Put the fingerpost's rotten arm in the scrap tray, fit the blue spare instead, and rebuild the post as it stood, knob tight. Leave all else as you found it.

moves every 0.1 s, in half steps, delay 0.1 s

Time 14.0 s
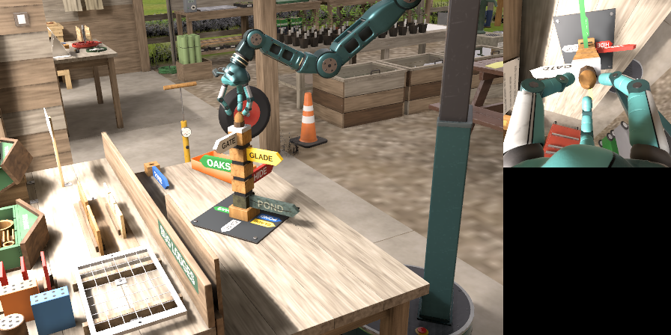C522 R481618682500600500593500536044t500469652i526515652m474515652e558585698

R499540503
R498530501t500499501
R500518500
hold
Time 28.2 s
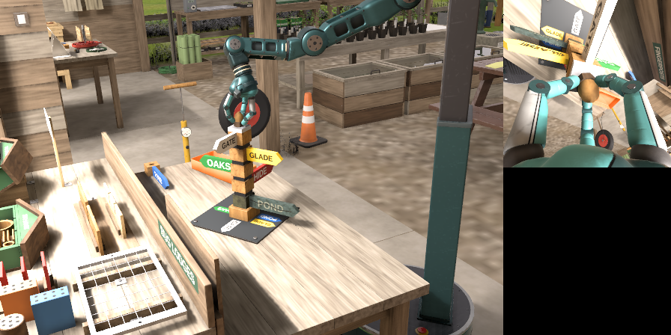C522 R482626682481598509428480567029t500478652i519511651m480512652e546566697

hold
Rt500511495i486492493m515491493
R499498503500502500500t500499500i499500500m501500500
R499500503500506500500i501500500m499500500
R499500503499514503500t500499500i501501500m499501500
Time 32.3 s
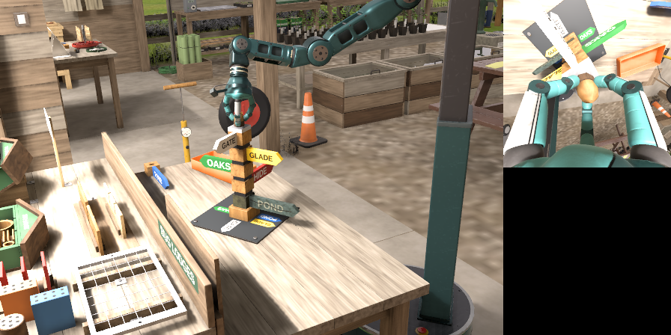C522 R481626682491597521494479598028t500478651i518510651m480512651e551574697

R507500506500396500500t500526485m532481478
R505500507500410500500t500527485i470483478m533481477
R504500505499444498500m533480477
Rt500528484i469482477
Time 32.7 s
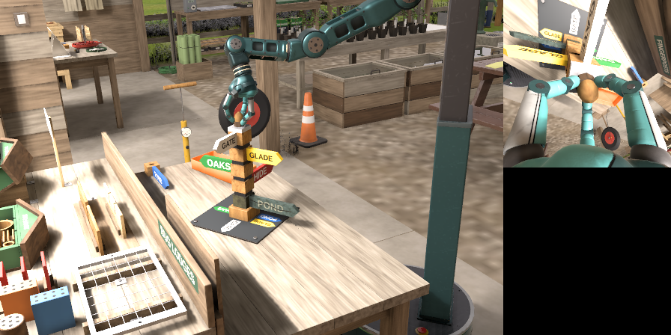C522 R482626682480598510431479570028t500478651i518510651m480512651e547567697

hold
hold
Rt500515494i483490491m518489491
R502500506500504500500t500499500i499500500m501500500
R502500506500506500500i501500500m499500500
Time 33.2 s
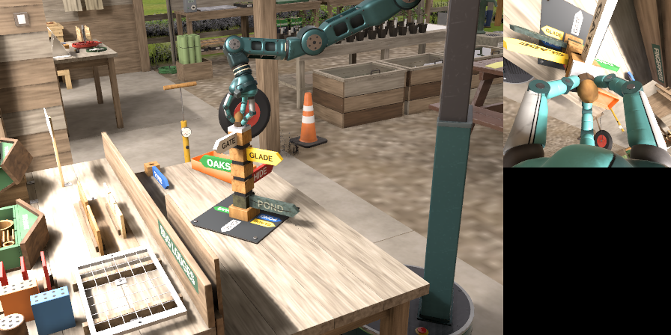C522 R482626682480598509429480567029t500477652i518511651m479512651e546565697

R501500504500514500500t500499500i501501500m499501500
R499502503501544502500t500499499i501500499m499501499
R498502501503578501500t500498500i501501500m498501500
R497500499500600500500t500495500i505503500m495503501
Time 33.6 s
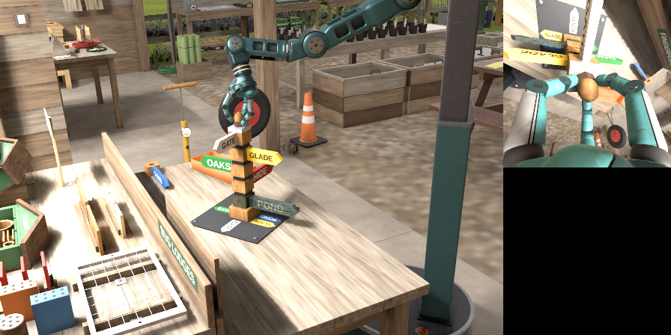C522 R482626682483598514446479582034t500474652i521512651m478513651e547568698

R495498498500610500500t500494500i506504500
R494500500501614502500t500494501i505503501m497502501
R496500500501614502500t500498501
R497500499500612500500
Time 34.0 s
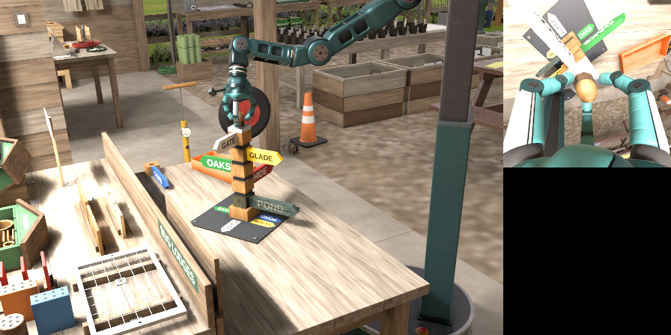C522 R481626682496597522513479597045t500468652i526515652m473515652e551574697

R498500501500610500500
R496500501501606502500
R498500501501592502500
R497500499499554503500
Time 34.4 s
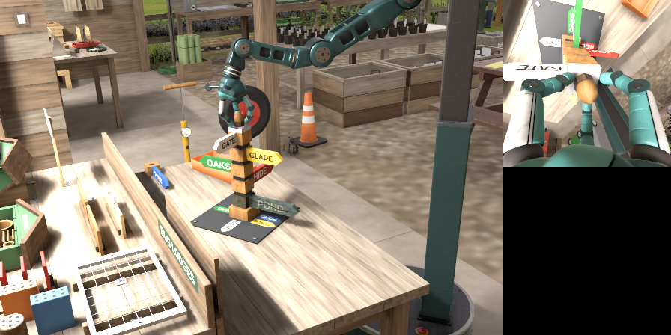C522 R481626682515597517585479549047t500468653i528516653m473515652e552575694

R499500498498518501500
R502500499500502500500
hold
hold
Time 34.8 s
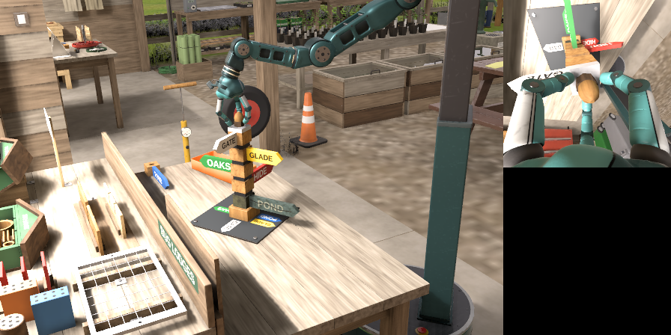C522 R481626682516598514592480535047t500468653i528516653m473515652e552575693

Rt500504500i497498500m502499500
Rt500506500i495497500m504498500
R501500502500498500500t500506500
Rt500506500i495497500m504498500
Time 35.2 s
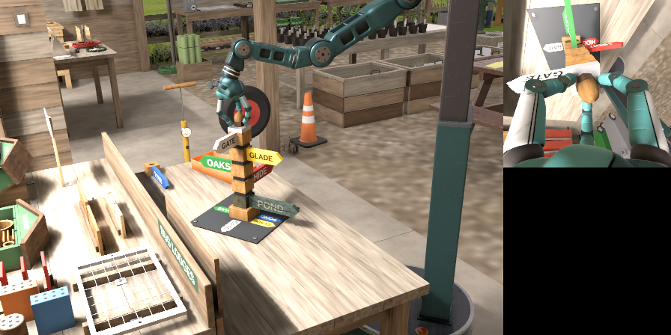C522 R481626682516598514591480535042t500471653i525515653m475515652e552575693

R500500500500496500500t500505500i495497500m504498500
R500500500500488500500t500505498i495497498m505497498
R502500499499458498500t500515493i483490491m518490491
R504500500499424498500t500523488i474485483m528484483
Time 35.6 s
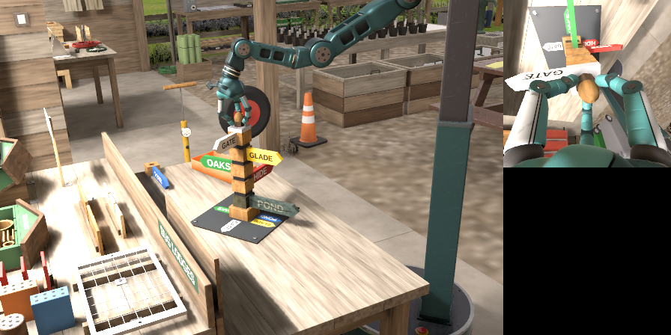C522 R481626682515598515588479543032t500476653i520512652m477513652e552575694

R506498500500400500500
R506498500501390502500t500524488i474485483m528484483
R507498501500386500500t500524487i473485482m528484482
R506498504500386500500m529483482
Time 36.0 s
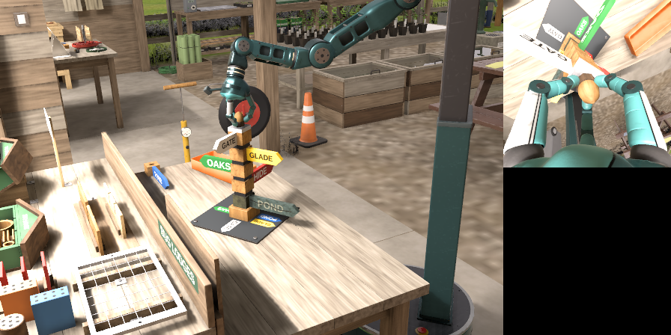C522 R481626682501598522536479591029t500477652i519511651m479512651e552576696

R507498506500386500500m528484482
R505498507500388500500t500525487i472484481m529483481
R504498509500394500500
R504498509500408500500
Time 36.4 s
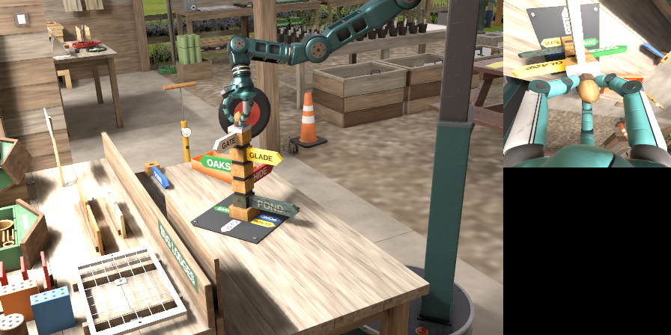C522 R482626681484598515456479587029t500477652i519511651m479512651e549572697

R501498508501444497500
hold
hold
R500498506501500502500
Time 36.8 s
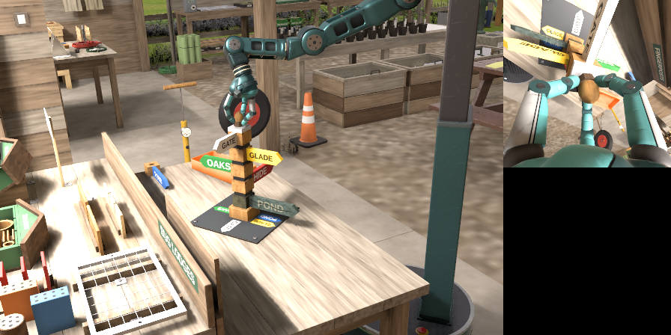C522 R482626682481598509429480567029t500477652i519511651m479512651e546565697

R500498504
hold
Rt500519490i477487486m523486487
R500498504500502500500t500507497i492495496m508495496
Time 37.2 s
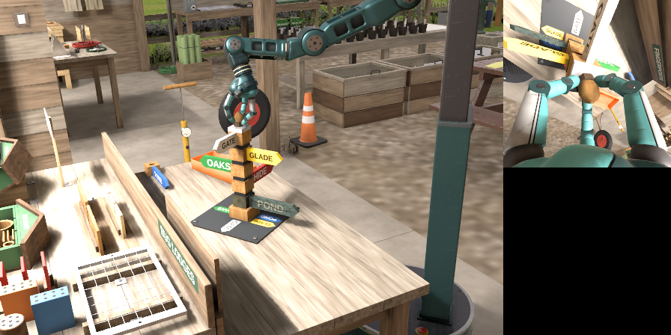C522 R482626682480598509428479567029t500477652i519511651m479512651e546566697

R500498504500504500500t500499500i501500500m499500500
R500498504500506500500t500499500
R500500504501512502500t500499500i501501500m499501500
R499500503501544502500t500499500i501501500m498501500
